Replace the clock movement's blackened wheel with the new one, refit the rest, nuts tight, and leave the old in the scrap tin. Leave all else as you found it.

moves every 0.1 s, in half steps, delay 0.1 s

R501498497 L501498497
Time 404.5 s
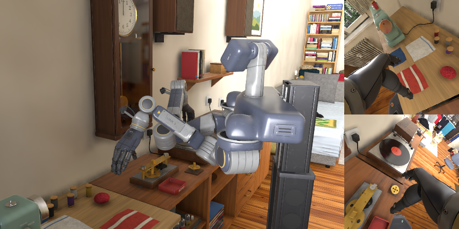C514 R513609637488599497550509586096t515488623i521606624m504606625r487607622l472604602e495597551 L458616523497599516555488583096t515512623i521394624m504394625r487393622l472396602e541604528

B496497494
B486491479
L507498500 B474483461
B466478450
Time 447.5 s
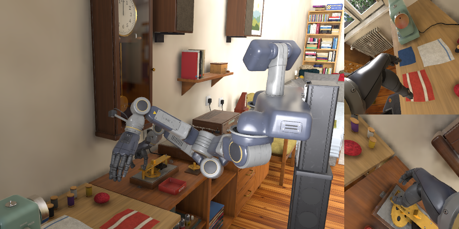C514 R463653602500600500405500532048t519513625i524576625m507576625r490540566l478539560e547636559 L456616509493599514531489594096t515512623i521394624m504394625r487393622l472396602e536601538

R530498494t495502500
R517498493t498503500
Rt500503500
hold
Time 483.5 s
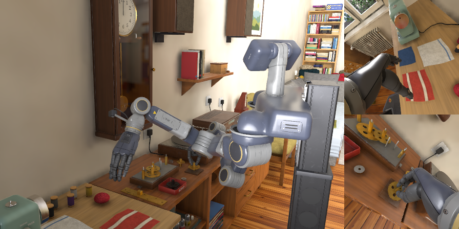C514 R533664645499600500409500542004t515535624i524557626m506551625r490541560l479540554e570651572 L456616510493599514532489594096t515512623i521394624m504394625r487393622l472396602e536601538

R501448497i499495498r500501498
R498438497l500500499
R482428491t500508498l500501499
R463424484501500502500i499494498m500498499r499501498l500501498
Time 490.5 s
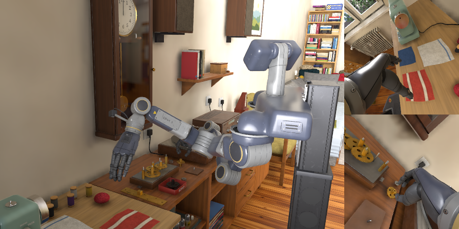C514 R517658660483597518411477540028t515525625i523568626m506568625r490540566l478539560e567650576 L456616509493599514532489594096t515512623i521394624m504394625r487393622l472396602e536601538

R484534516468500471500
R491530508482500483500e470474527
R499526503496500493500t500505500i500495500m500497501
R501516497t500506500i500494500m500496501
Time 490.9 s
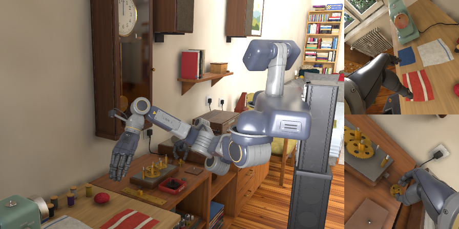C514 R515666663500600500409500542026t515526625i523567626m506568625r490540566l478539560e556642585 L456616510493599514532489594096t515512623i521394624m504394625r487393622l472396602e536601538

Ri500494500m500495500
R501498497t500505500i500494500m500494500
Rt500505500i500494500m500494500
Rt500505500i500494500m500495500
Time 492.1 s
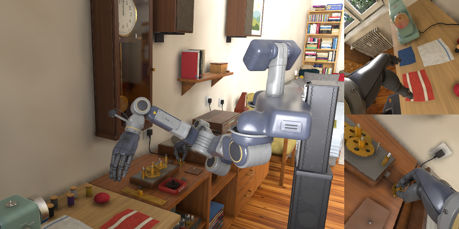C514 R515667663500600500409500542005t515536624i524555626m506556625r490540564l479540558e557642585 L456616510493599514532489594096t515512623i521394624m504394625r487393622l472396602e536601538

Ri499494498m500496499r500500497
Rl500500498
Rr500501497l500501498
R501494497l501501498
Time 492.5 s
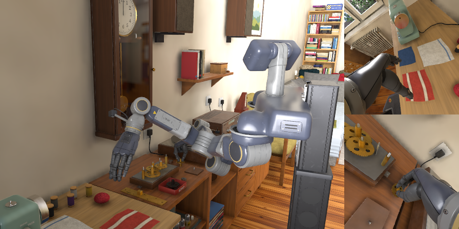C514 R515667663500600500409500542004t515536625i525555626m506556626r490540561l479540555e557642585 L456616510493599514532489594096t515512623i521394624m504394625r487393622l472396602e536601538

R501478497
R501460497r500501498l500501498
R501446497
R499436496
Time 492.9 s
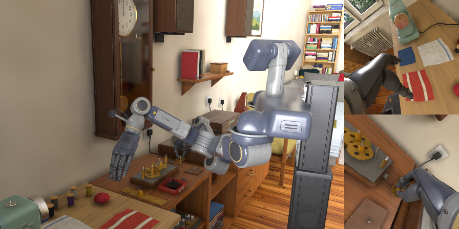C514 R515660663500600500409500542004t515536625i525555626m506556626r490542558l478541553e555640587 L456616510493599514532489594096t515512623i521394624m504394625r487393622l472396602e536601538

R489424488499500503500t502510497m500496497
R474416476501500504500i498494498r499501499l500500499
R455428458e466474489
R439448445499500503500r500501499e469480472
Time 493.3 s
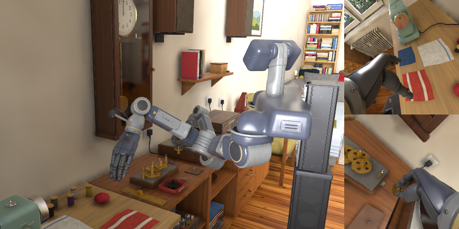C514 R509643658498600500409498542004t515536625i524555626m507556625r490542557l478541552e548635587 L456616510493599514532489594096t515512623i521394624m504394625r487393622l472396602e536601538

R429472437499500503500m499496499r500501499e480492463
R425492435501500502500e489500459
R428502440501500502500e495502460
R438508447501500504500
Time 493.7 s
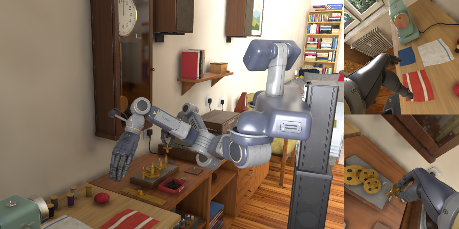C514 R494640646497600501409497542004t515536624i524555626m506556625r490543556l478541551e545634581 L456616509493599514531489594096t515512623i521394624m504394625r487393622l472396602e536601538

R462516465
R486522483
R497514495
hold
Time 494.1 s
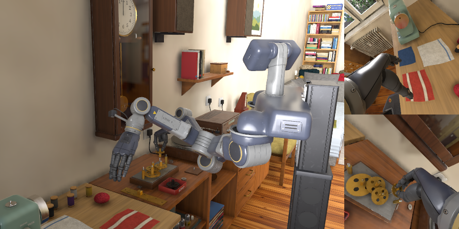C514 R487644640495600501409496542004t515536624i524555626m506556625r490543556l478541551e546635576 L456616509493599514532489594096t515512623i521394624m504394625r487393622l472396602e536601538

R502498499
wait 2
R502498496
R502500496
R502502496
R502504496
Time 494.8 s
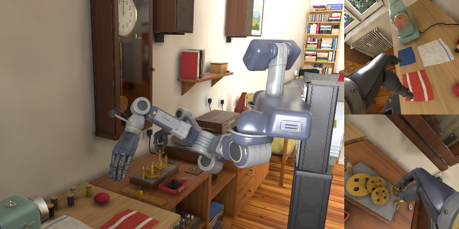C514 R486645640495600501409495542004t515536624i524555626m506556625r490543556l478541551e547636575 L456616510493599514532489594096t515512623i521394624m504394625r487393622l472396602e536601538

R501506497
R501504497
R502504499
hold
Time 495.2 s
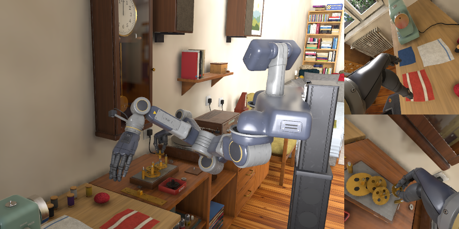C514 R486646639495600501409495542004t515536624i524555626m506556625r490543556l478541551e548637575 L456616509493599514532489594096t515512623i521394624m504394625r487393622l472396602e536601538

hold
hold
R502508496
R501520497
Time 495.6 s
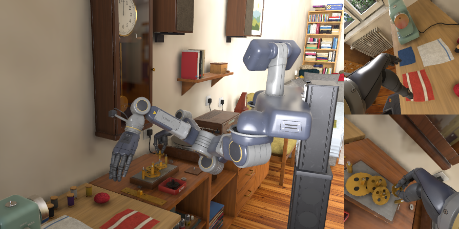C514 R486647640495600501409495542004t515536624i524555626m506556625r490543556l478541551e548637575 L456616510493599514532489594096t515512623i521394624m504394625r487393622l472396602e536601538

R502528499
R502530499
R501530497
R501530497t500510497i498493498
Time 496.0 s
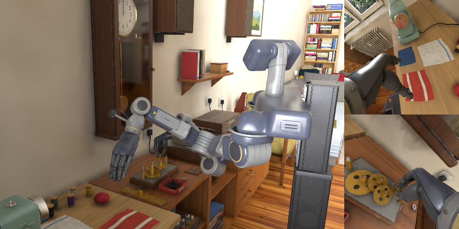C514 R486653640495600501409495542004t515536624i524555626m506556625r490543556l478541551e550639574 L456616510493599514532489594096t515512623i521394624m504394625r487393622l472396602e536601538

R501524497
R502516496t500507498i499495498m500497499
R503506498t501502499i500499499m500499499
Rt501499500i500501500m500501500
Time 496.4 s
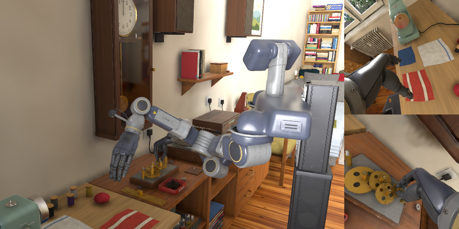C514 R486658640495600501409495542004t514536624i524554626m506556626r490543556l478541551e553641573 L456616510493599514532489594096t515512623i521394624m504394625r487393622l472396602e536601538

Rt501498500i500503500m500502500
Rt501497500i500504500m500503500
Rt501496500i500504500m500504500
Rt500490500i499512499m500511499r500498503l500499502
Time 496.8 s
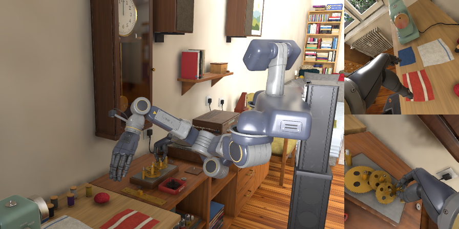C514 R486658640495600501409495542009t515534624i525557626m506559626r490543556l478541551e553641573 L456616509493599514532489594096t515512623i521394624m504394625r487393622l472396602e536601538

Rt500493500i499510500m500509500r500499503l501498506
Rm500506500r500498507
Ri500502500r500500504l500499502
Rr500500504l500500502
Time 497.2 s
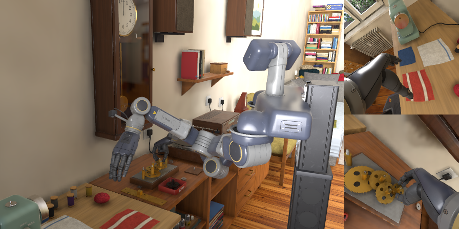C514 R487659640495600501409495542027t515526624i524568626m506568625r490542560l478539556e553641573 L456616509493599514532489594096t515512623i521394624m504394625r487393622l472396602e536601538

Rr500500502
Rr500500502
Rl501500502
Rr500499501
R501494497r500499501
R501474497r500499501
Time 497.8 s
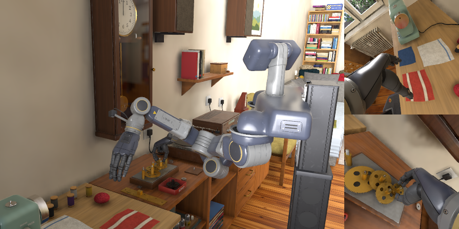C514 R487658640495600501409495542027t515526624i524568625m506568625r490541565l479539559e553641573 L456616509493599514532489594096t515512623i521394624m504394625r487393622l472396602e536601538

R500452493499500503500t500497500i500503500m500503500
R494442466501502509500e488492482
R488446431499504513500
R482462408499504513500
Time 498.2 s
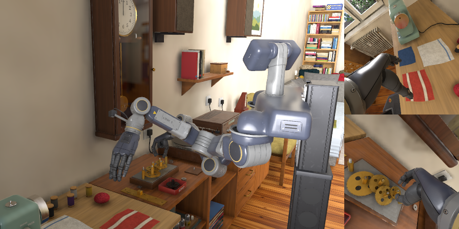C514 R485649635490600501410491543032t515523624i524571626m506571625r490540566l479539559e551640569 L456616510493599514531489594096t515512623i521394624m504394625r487393622l472396602e536601538

R479478396499504510500
R477490393499504510500
R477498393499502510500
R477500393498502508500e539516457
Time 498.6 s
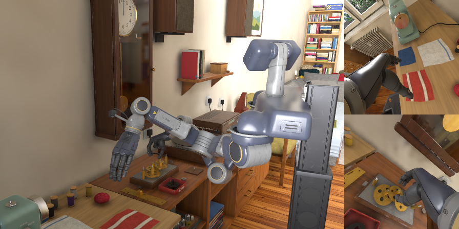C514 R480644615483599501412484546033t515523624i524571626m506571625r490540566l479539559e557644561 L456616509493599514531489594096t515512623i521394624m504394625r487393622l472396602e536601538

R477502393499504510500e537512461
R478510395499504510500e542516469
R480522398499502510500e546518479
R482546411499504513500
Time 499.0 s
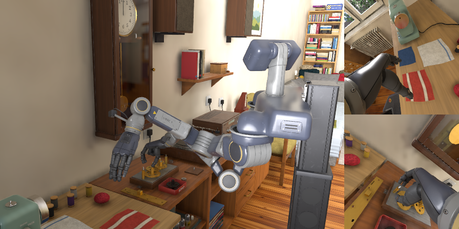C514 R474646589475597501415477548033t515523624i524571626m506571625r490540566l479539559e569648552 L456616509493599514531489594096t515512623i521394624m504394625r487393622l472396602e536601538

R486568428498504516500
R492568455499504513500
R498558479498502508500
R501534494
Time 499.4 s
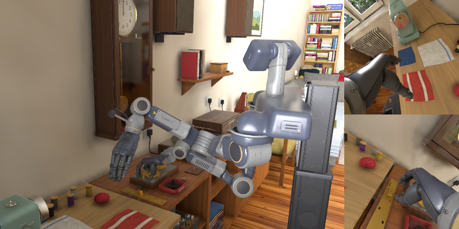C514 R470658576467594502419470550033t515523624i524571626m506571625r490540566l479539559e579652553 L456616509493599514531489594096t515512623i521394624m504394625r487393622l472396602e536601538

hold
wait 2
R502498499
hold
hold
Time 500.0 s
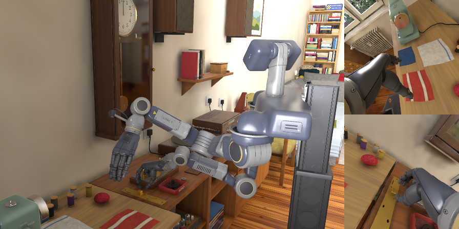C514 R470663575465594501419469551033t515523624i524571626m506571625r490540566l479539559e582653555 L456616509493599514532489594096t515512623i521394624m504394625r487393622l472396602e536601538

R503498501
hold
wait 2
R494506499498502487500
R486514500498502472500
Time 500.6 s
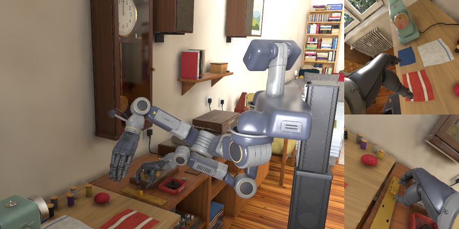C514 R470663575466594501419471551033t515523624i524571626m506571625r490540566l479539559e582653555 L456616509493599514532489594096t515512623i521394624m504394625r487393622l472396602e536601538

R478520500497502459500
R477526501494502451500
R481522501495500460500
R490518499497500473500
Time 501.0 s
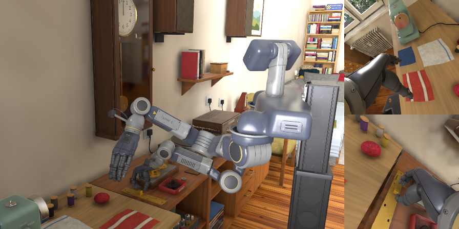C514 R466668575497600497415499553033t515523624i524571626m506571625r490540566l479539559e565645549 L456616509493599514531489594096t515512623i521394624m504394625r487393622l472396602e536601538

R497520499
R500520500501500497500t500505500i500495500m500495500
R502514499500500500500t500506500
Ri500494500m500495500
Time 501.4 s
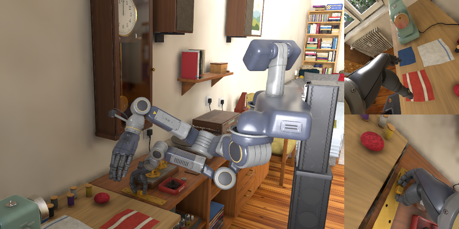C514 R466673575506600496415507553026t515526624i524568626m506568626r490540566l479539559e559642549 L456616509493599514532489594096t515512623i521394624m504394625r487393622l472396602e536601538

R502500499t500505500i500494500m500495500
Rt500504500i500494500m500495500
Rt500504500i500494500m500495500
Rt500499500i500498500m500494500
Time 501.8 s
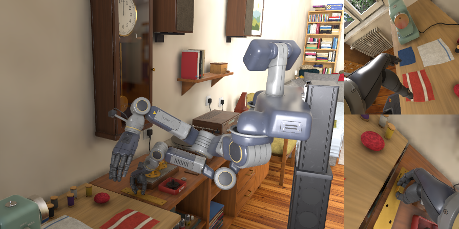C514 R466673575506600496415507553018t515529625i524562626m506563626r490540566l479539559e559642549 L456616509493599514532489594096t515512623i521394624m504394625r487393622l472396602e536601538

Rt501504499i499497499m500498499
Rt501510497i499495498m500496498r500500499l500500499
Rt502517495i499493497m500495496r500500497l500500497
Rt502518495i499492498m500494497l501500497
Rm500493497r500500497
Rt501516495r500500497l501501498
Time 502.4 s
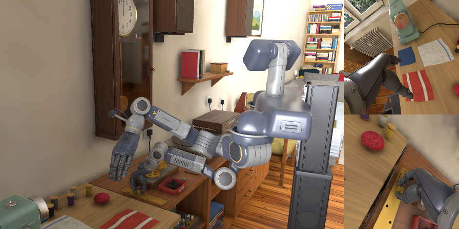C514 R466673575506600496415507553015t515531624i524561625m506561625r490540563l479539557e559642549 L456616509493599514532489594096t515512623i521394624m504394625r487393622l472396602e536601538

Ri498491497l500500498
Rr500500497l500500498
R502496499r500501497l500500498
R503478501
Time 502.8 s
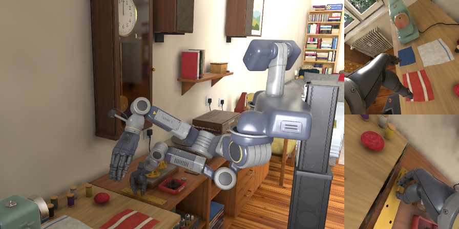C514 R466673575506600496415507553015t515531624i524561626m506561625r490540560l479539555e559642549 L456616509493599514532489594096t515512623i521394624m504394625r487393622l472396602e536601538

R501458502500498500500i499492497r500501498l500501498
R500442500500488500500e480482492
R503432501500476500500r500501498l500501498
R503424508502460499500
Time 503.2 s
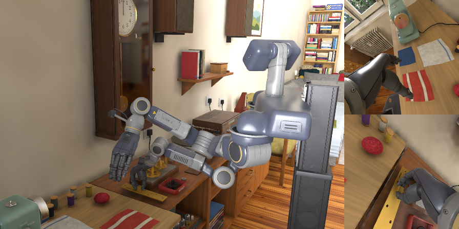C514 R466666576506600496413507549015t515531624i524561625m506561625r490541558l478540552e557640548 L456616509493599514531489594096t515512623i521394624m504394625r487393622l472396602e536601538

R505422518501446497500
R510430529499440498500r499501499l500501499
R513440542499438498500
R516452552501438497500
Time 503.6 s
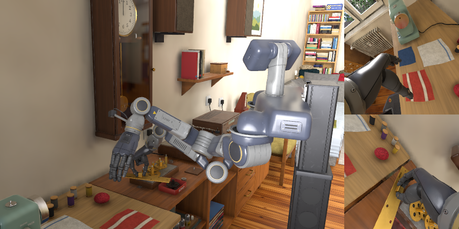C514 R467650579508600499401508514015t515531624i524561625m506561625r490542556l478541551e550636552 L456616509493599514532489594096t515512623i521394624m504394625r487393622l472396602e536601538

R519462562502438499500
R523476574500440500500
R526486586499444498500e465466569
R529496594501446497500
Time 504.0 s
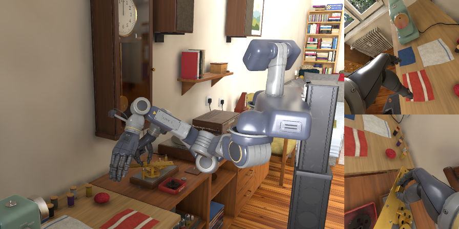C514 R471643593508600504406509468015t515531624i524561625m506561625r490542556l478542551e541630564 L456616509493599514532489594096t515512623i521394624m504394625r487393622l472396602e536601538

R527502595502448499500
R525506584502446499500
R523510567502444499500
R514512539500452500500
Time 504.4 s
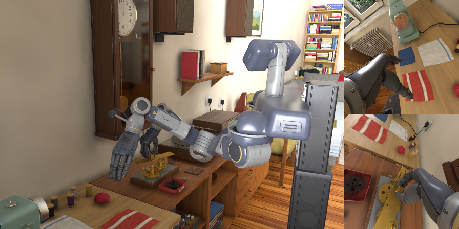C514 R477644616507600507431510429015t515531624i524561625m506561625r490542556l478542551e537621586 L456616510493599514532489594096t515512623i521394624m504394625r487393622l472396602e536601538

R506510516500464500500
R504504502502480499500
hold
hold
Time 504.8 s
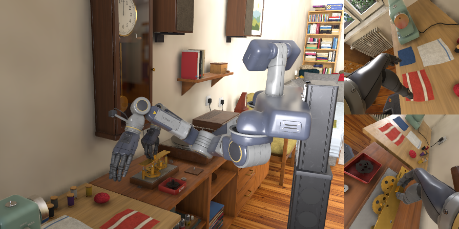C514 R478646620506600508448510415015t514531624i524561625m506561625r490542556l478542551e536618591 L456616510493599514532489594096t515512623i521394624m504394625r487393622l472396602e536601538

hold
hold
hold
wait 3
R501502494502500499500
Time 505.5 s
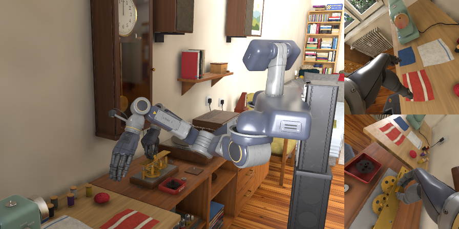C514 R478646620505599509448510415015t514531624i524561625m506561625r490542556l478542551e536618591 L456616510493599514532489594096t515512623i521394624m504394625r487393622l472396602e536601538

R501510494
R499510496501500497500t503516495r500501500
R501506497
R502504499
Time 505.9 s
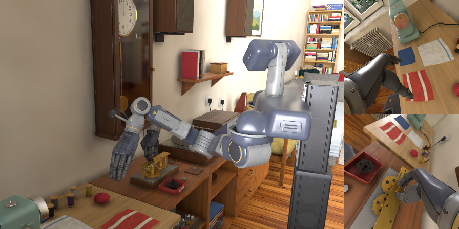C514 R478649620507599509449511415015t515531624i524561625m506561625r490543556l478542551e537619590 L456616510493599514532489594096t515512623i521394624m504394625r487393622l472396602e536601538

R503506498
R502504496
R501504497
R501504497
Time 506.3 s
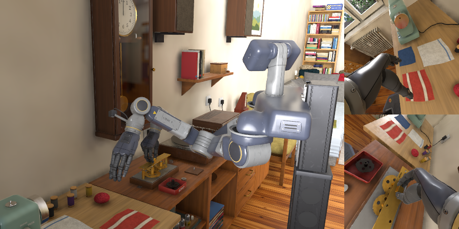C514 R478651620507599509448511415015t515530624i524561625m506561625r490543556l478542551e537620590 L456616510493599514532489594096t515512623i521394624m504394625r487393622l472396602e536601538

R503504498
hold
hold
R501496497
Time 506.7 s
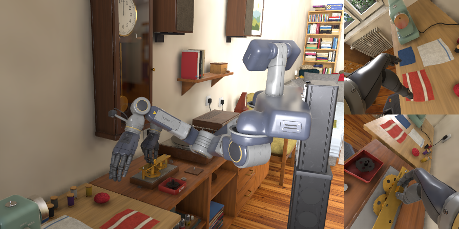C514 R478652620507599509449511415015t515530624i524561625m506561625r490543556l478542551e537620590 L456616510493599514532489594096t515512623i521394624m504394625r487393622l472396602e536601538

hold
hold
R502500496
R502504496
hold
